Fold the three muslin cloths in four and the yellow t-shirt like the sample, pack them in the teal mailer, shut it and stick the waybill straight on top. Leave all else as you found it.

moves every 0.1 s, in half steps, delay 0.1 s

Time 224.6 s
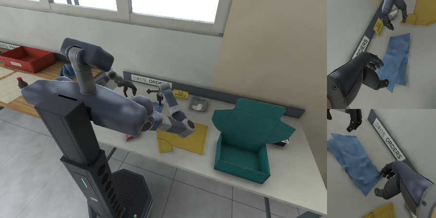C541 R499706505500600501487499599046t515517624i521577625m504578625r487578621l472580609e538678412 L441702519501600501409501459045t515483625i521423626m504423625r487422622l472420610e353683478

R500526502500508500500 L507526474500512500500
R500526500502510500500 L504528479500512498500
R498528498502510500500 L502530483500512498500
R500528498 L501528487500512500500
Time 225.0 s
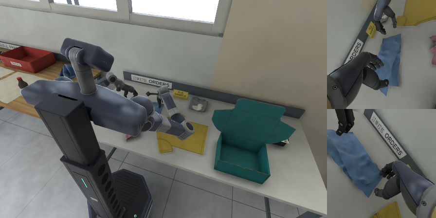C541 R500711505500600502493498600046t515517624i521577625m504578625r487578621l472580609e537681411 L442708515502600500406502467045t515483625i521423626m504423625r487422622l472420610e353686475

R500528498500504500500 L502530491500512500500e498506492
R500528498 L501532496502508500500e498506490
R500526498 L500534498
R502524498 L499534496
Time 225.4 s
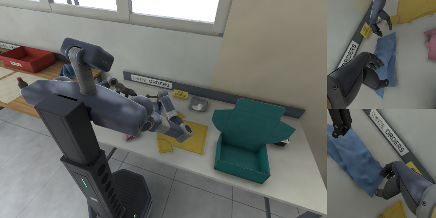C541 R499718505500600502496498600046t515517624i521577625m504578625r487578621l472580609e535684409 L443715514502600501404502473046t515483625i521423626m504423625r487422622l472420610e353688473

R500520498 L500530498
R498514498 L498522498
R498512498 L498516498
R500512498 L500514498
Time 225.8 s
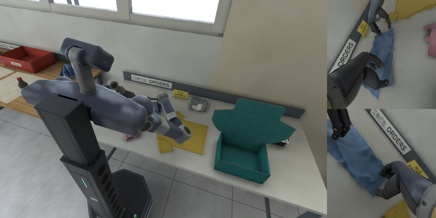C541 R500722505500600502495498600046t515517624i521577625m504578625r487578621l472580609e533686408 L443721514502600501404502473045t515483625i521423626m504423625r487422622l472420610e353691470

R500514498 L500514498
R500514498 L500514498
R500512500 L500514500
R500508500
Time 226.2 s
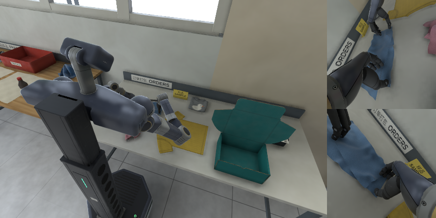C541 R500725505500600502496498600046t515517624i521577625m504578625r487578621l472580609e532687407 L443725514502600501404502473045t515483625i521423626m504423625r487422622l472420610e353693468

L500502498
hold
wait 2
Rt500508500i500491500m500492500r500492500l500491500 Lt500492500i500509500m500508500r500508500l500507500
Rt500511500i500488500m500489500r500488500l500488500 Lt500488500i500513500m500512500r500512500l500510500
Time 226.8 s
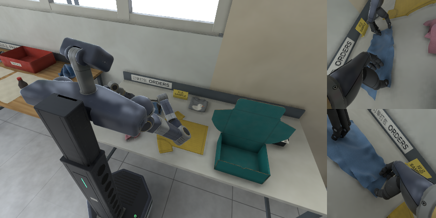C541 R500725505500600502496498600046t515516624i521577625m504578625r487578621l472580609e532688407 L443725514502600501404502473045t515484625i521423626m504423625r487422622l472420610e354693468

Rt500511500i500488500m500489500r500488500l500488500 Li500513500m500512500r500512500l500510500
Rt500510500i500494500m500495500r500495500l500495500 Lt501495500m500505500r500505500
Rt500502500i500496500m500496500r500496500l500497500 Lt501495500m500504500r500503500l500505500
Rt500502500m500497500 Lt501497499i500503499m500501500r500507500l500509500
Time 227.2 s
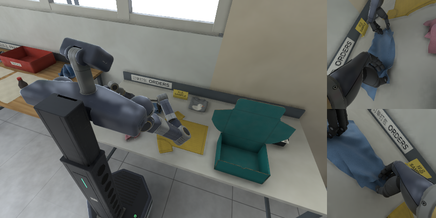C541 R500725505500600502496498600023t515528624i521565626m504567625r487566621l472567609e532688407 L443725514502600501404502473023t515474625i521436626m504435625r487434622l472431610e354693468

Rm499500500r500494500l501495500 Lt501492498i500506498m500503499r500508500l500509500
Rt501505499i500496499m500499500r500494500l501495500 Lt501491497i500507498m500503499r500507500l501507499
R499504496t501508498i500494498m500499499l500495500
Rt501508498 Lt500496499
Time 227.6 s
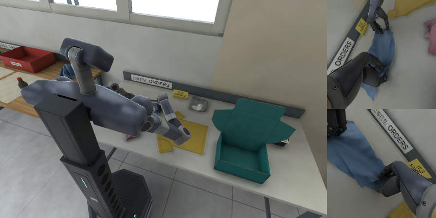C541 R500726506500600502496498600019t515530624i521562625m504565625r487560622l473562609e532688407 L443725514502600501404502473011t516466623i521442624m504438625r487442622l472440609e354693468

Rr500499500 Lt499505502i500494501m500499501r500494500l500494500
Rm500499500 Lm500498501
Rr500499500 Lr500494500
Rl500499500 Li500498501m500498501l500498500
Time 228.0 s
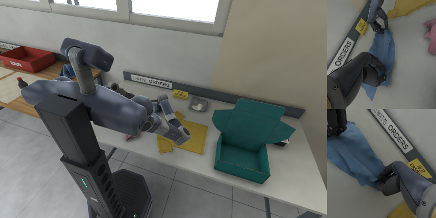C541 R500726505500600502496498600010t516536622i521558624m504563624r487559622l472560609e532688407 L443725514502600501404502473014t515467624i521439625m504438625r487439622l473436609e353693468

Ri500498500m500499500 Lt500502501
Lt500502501
Rr500499500 Lt500502501
Rt500500501
Rt499499501i500501501 Lt500503500m500499500
Rt499497501m500501501l501499500
Rm500500501r500499500l500498500
Rr500498500
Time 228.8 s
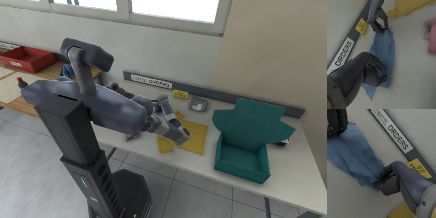C541 R500726505500600502496498600010t515534623i521557624m504562625r487557621l472558609e532688407 L443725514502600501404502473018t515470624i521437626m504436625r487436622l473434609e353693468

R500500498t500498501l500499500 L500500498
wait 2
Rm500499500l500499500
hold
Rt500502500i500499500 L500500500t500496500i500506500m500505500r500506500l500504500
R498502502t500506498i500497499m500498499
R497504503r500499500 L500502502498500500500t500495500i500506500m500505500r500506500l500504500
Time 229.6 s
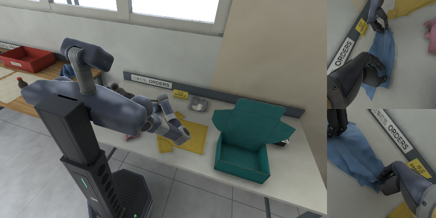C541 R500726505500600502496498600008t515536623i521556625m504561625r487555621l472557609e532688407 L443725514502600501404502473013t515468624i521441626m504439625r487440622l472437609e354693468

Ri499497500m500498500l500499500 Lt500495500i500507500m500505500r500506500l500505500
Rm500499500 Li500506500m500505500r500506500
Ri500499500 Lt500495500i500507499m500505500r500506500l500505500
Rt501502500i500499499m500499500r500499500 Lt500495500i500508498m500506500r500506500l500505500
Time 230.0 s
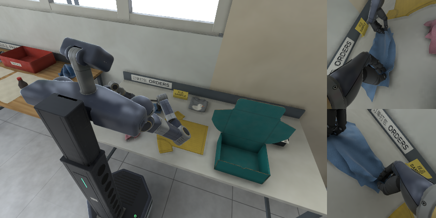C541 R499726506500600502495498600003t515539622i521554625m504559624r487554621l472556609e532688407 L443725514502600500404502473003t515464624i521447626m504444626r487447622l472442609e354693468

Lt500495500r500506500l500505500
Lt500494500m500506500l500505500
Rt500502500i500498500l500499500 Lt500492499m500500499l500505500
Lt500491499
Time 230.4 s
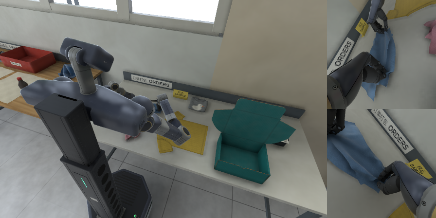C541 R499726506500600502495498600002t516539622i521554624m504558624r487553621l472556609e532688407 L443725514502600500404502474000t515462626i522450625m504447626r487453622l472448609e354693468

Li499501500m500501499
Rt500503499m500499500r500499500 Lt501494498i499503499m500504500
Ri500497499l500499500 Lt502490496i499506498m500505499
Li499506498
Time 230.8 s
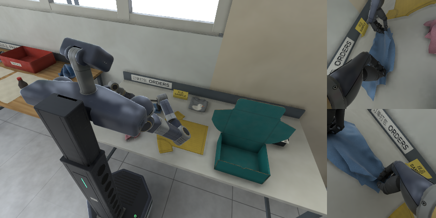C541 R499726506500600502496498600002t516539623i521554624m504558624r487553621l472555609e532688407 L443725514502600500404502473000t514458625i521450625m504448626r487453622l472451609e354693468

Rt500503499m500499500r500499500
hold
hold
hold
L498498498i500505498
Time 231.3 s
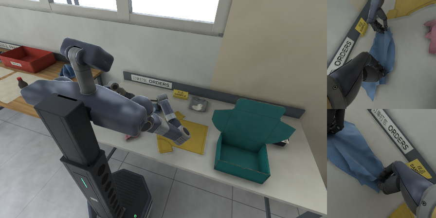C541 R499726506500600502496498600001t516539623i521554624m504557624r487552621l472554609e532688407 L443725514502600500404502473000t513457624i521450625m504450625r487453622l472451609e354693468

L498496498500504500500t502500499i500497500m500495500r499492501l498493502
L500492500500508500500t502516501i501483502m500485501r498479501l498483502
L500488500500508498500t503522501i501474501m499472503r500472500l500471500
L500484500502510498500t502524500m500481500r500480500l502477499
